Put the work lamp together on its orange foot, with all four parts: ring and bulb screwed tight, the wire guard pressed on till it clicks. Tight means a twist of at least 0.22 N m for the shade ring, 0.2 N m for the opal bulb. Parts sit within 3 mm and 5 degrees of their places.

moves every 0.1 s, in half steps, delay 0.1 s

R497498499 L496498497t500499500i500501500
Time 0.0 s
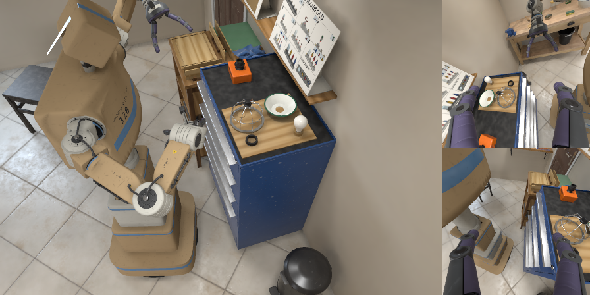C553 R457741461475564573594496535126t500426646i500574647e444710366 L446695532552555435415533459126t500575646i500426647e392689619

Lt500488500i500512500
Li500512500
Lt500489500i500511500
Lt500493500i500511500
Lt500494500i500511500
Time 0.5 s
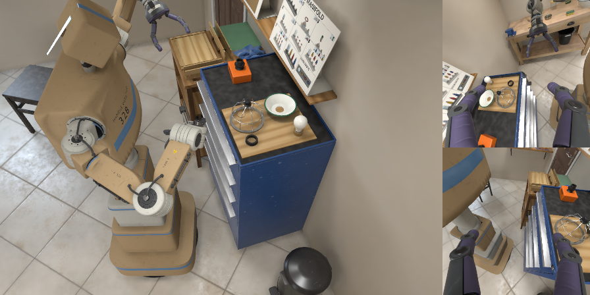C553 R457741461475564573594496535126t500426646i500574647e444710366 L446695532552555435415533459106t500561646i500439647e392689619

Lt500495500i500511500
Lt500494500i500511500
Lt500493500i500511500
Lt500492500i500511500
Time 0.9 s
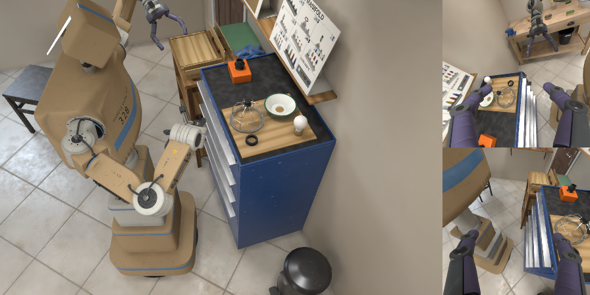C553 R457741461475564573594496535126t500426646i500574647e444710366 L446695532552555435415533459085t500554646i500453647e392689619

Lt500492500i500511500
Lt500492500i500512500
Lt500492500i500512500
Lt500493500i500512500
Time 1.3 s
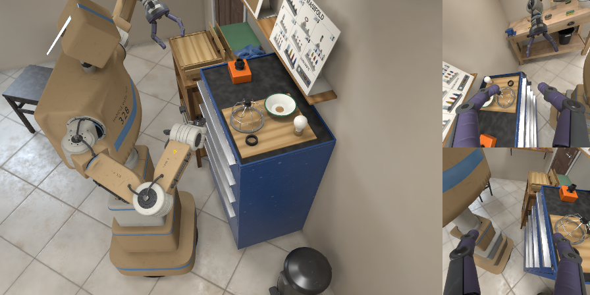C553 R457741461475564573594496535126t500426646i500574647e444710366 L446695532552555435415533459061t500544646i500466647e392689619

Lt500489500i500506500
Lt500488500i500506500
Lt500488500i500504500
Lt500498499i500504499
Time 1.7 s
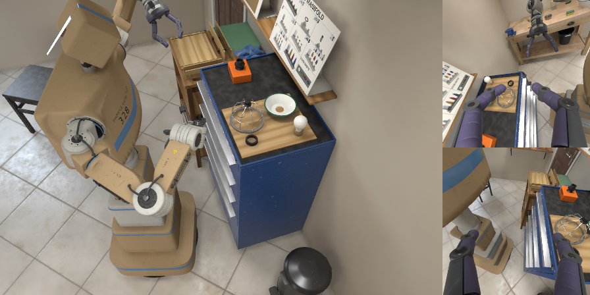C553 R457741461475564573594496535126t500426646i500574647e444710366 L446695532552555435415533459039t500531647i500475647e392689619

Lt500493498i500514496
Lt500495500i500501500
Lt500492499i500508498
Lt500498501i500494502
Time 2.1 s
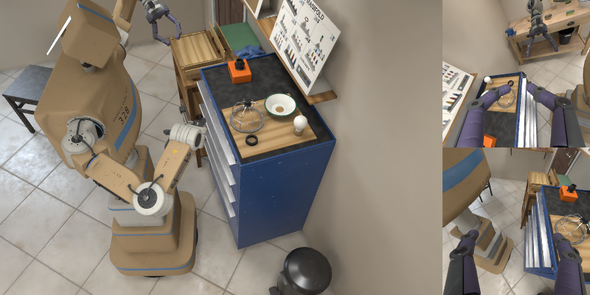C553 R457741461475564573594496535126t500426646i500574647e444710366 L446695532552555435415533459024t500524646i500483645e392689619

hold
hold
hold
Li500499500
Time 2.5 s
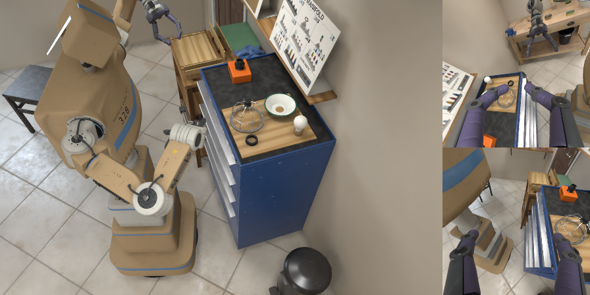C553 R457741461475564573594496535126t500426646i500574647e444710366 L446695532552555435415533459028t500522646i500478647e392689619

L496496497
L495494496
hold
hold
hold
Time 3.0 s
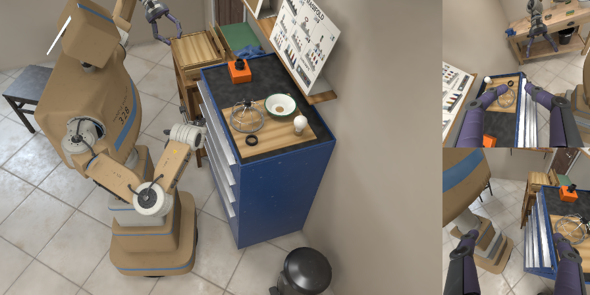C553 R457741461475564573594496535126t500426646i500574647e444710366 L446695531552555435415533459028t500522646i500478647e392689619

B501498498
B503492491
B506482480
B509472468
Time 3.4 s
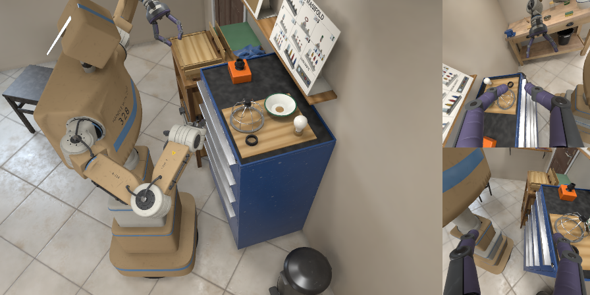C553 R457741456477564573595496532126t500426646i500574647e442710360 L448695527550555433414533462028t500522646i500478647e399688614

B511462458
B513454450
B516447442
L493498504 B517440434
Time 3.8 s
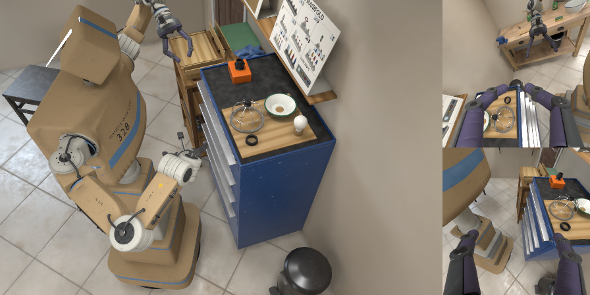C553 R459741424488564576598496518126t500426646i500574647e429710333 L460695496540555427409533475028t500522646i500478647e423688590

B518436430
B518436429
B518436429
B517437431
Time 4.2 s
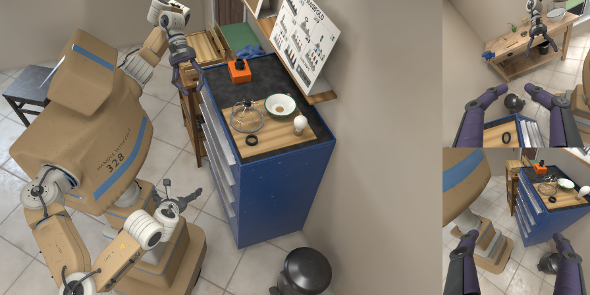C553 R451741375507564577600497494126t500426646i500574647e404710298 L469695444521555420406533498028t500522646i500478647e452689551

B517439433
B516447441
B514452447
B512459455
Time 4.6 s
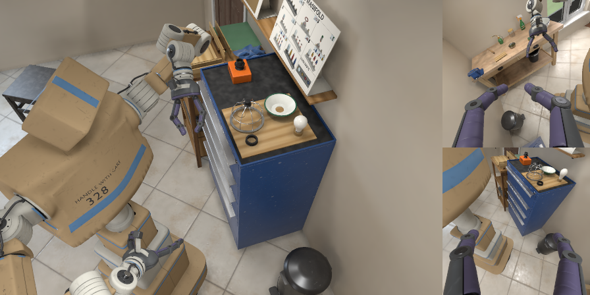C553 R440741344519563575598496479126t500426646i500574647e377710272 L468695409509556417406533512028t500522646i500478647e470689513

B509469466
B506479477
B503490489
hold
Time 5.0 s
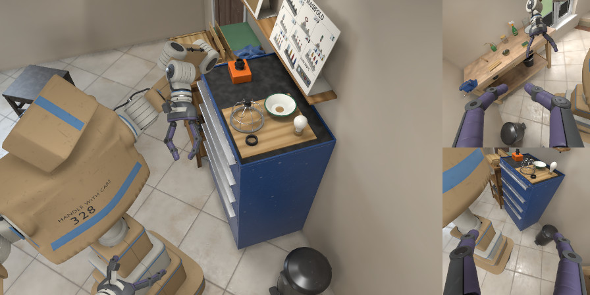C553 R432741330524563573596496471126t500426646i500574647e365710263 L465695393503556417408533519028t500522646i500478647e475689496

hold
R498498501
hold
hold
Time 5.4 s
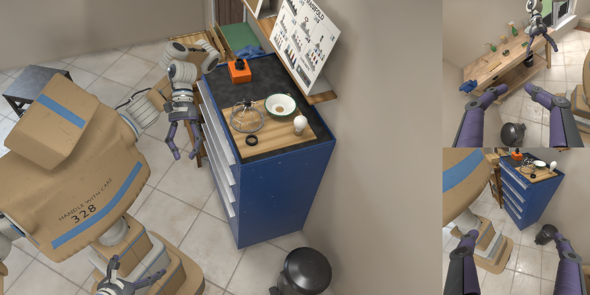C553 R432741331524564573596496471126t500426646i500574647e365710263 L466695394502555417407533519028t500522646i500478647e476689496

hold
hold
hold
hold
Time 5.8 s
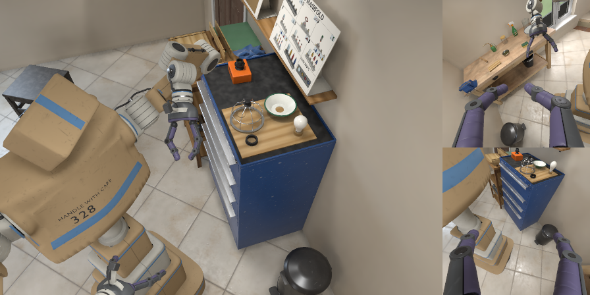C553 R432741331524564573596496472126t500426646i500574647e365710263 L466695394503555417407533519028t500522646i500478647e476689496

hold
hold
L496496497499498503500
L495496496499496507500
L494496494500494512500
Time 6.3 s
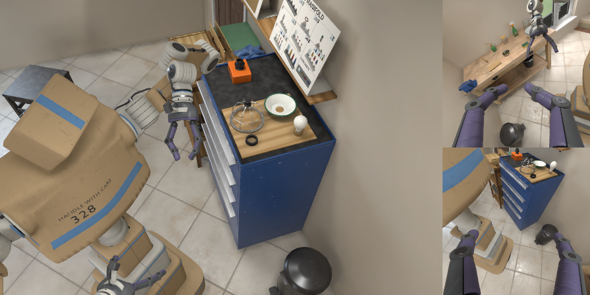C553 R432741331524564573596496472126t500426646i500574647e365710263 L466695394502555417406529517028t500522646i500478647e476689496

L493494492497492515500
L491494489496490521500
L489492485496488525500e514502488
L491490484496488530500e517502481
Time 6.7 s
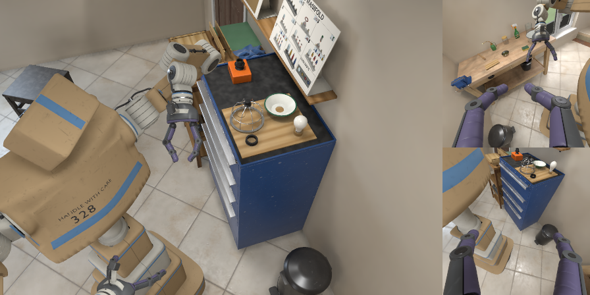C553 R432741331524564573596496472126t500426646i500574647e365710263 L465694391500553415401514509028t500522646i500478647e477688494

L489490481496486537500e514504485
L488488479495484540500e515504482
L487488477495482544500e519506480
L485486477495480551500e519508480
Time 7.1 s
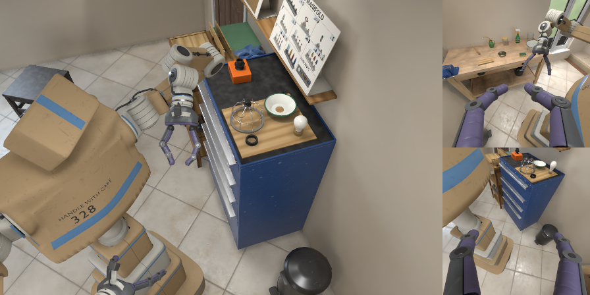C553 R432741331524564573596496472126t500426646i500574647e365710263 L463692387495550413401487498028t500522646i500478647e481689490

L484484475493480557500e519514480
L485482474493480561500e520518479
L485480474494480567500e523522476
L486478476494480575500e519528478
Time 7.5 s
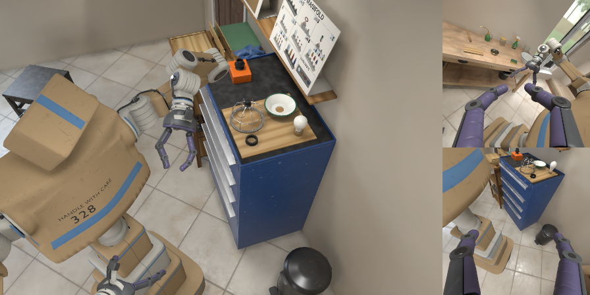C553 R432741331524564573596496472126t500426646i500574647e365710263 L460688380486540409423438485028t500522646i500478647e485692486

L486476476495478581500e519530478
L490472478496480587500e518534479
L495470480497482592500e518542476
L499468482496482599500e516550475
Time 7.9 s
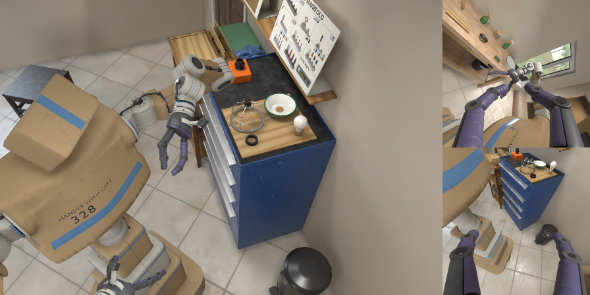C553 R432741331524564573596496472126t500426646i500574647e365710263 L459682375478524406481404480028t500522646i500478647e489699481

L506466485497484605500e513554479
L515464489497486609500e508558482
L525464495497488612500e503560485
L534466499496490619500e499572487
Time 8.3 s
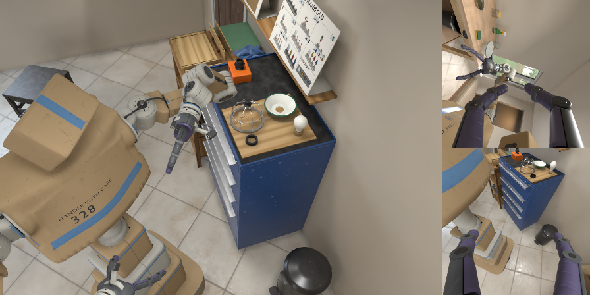C553 R432741331524564573596496472126t500426646i500574647e365710263 L463675373476505403551415483028t500522646i500478647e491711477

L547468506495492622500e494574490
L560474512494494623500e486576496
L572480521491496627500e478574501
L581488530487498627500e471574505
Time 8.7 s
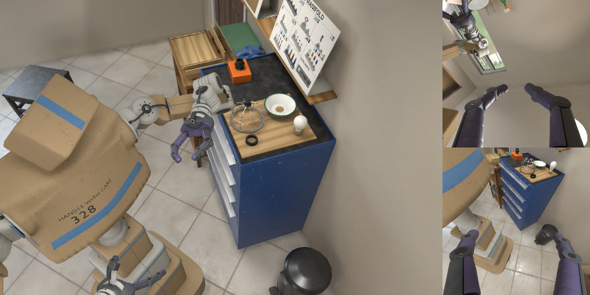C553 R432741331524564573596496472126t500426646i500574647e365710263 L476669376488481403599489489028t500522646i500478647e488726477

L589496539482500627500
L596508549478502627500
L601520558472500626500e451566519
L603530568468498622500e445558524
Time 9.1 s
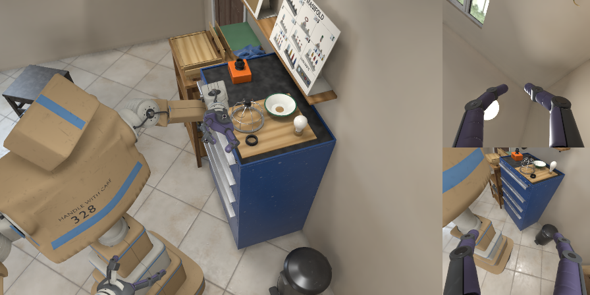C553 R432741331524564573596496472126t500426646i500574647e365710263 L501671389518463409559578480028t500522646i500478647e478741480

L603540580463498617500e438552528
L599548591457496611500e433546531
L592556602452490605500e431540532
L589564622444480600500e424538532
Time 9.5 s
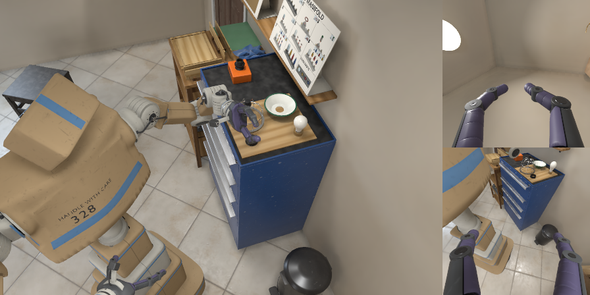C553 R432741331524564573596496472126t500426646i500574647e365710263 L521681407549463421496589455028t500522646i500478647e464751487

L583570646436462591500e415538525
L566570662437444575500e417536515
L548566666441434558500e430530503
L536560666449432547500e452522497
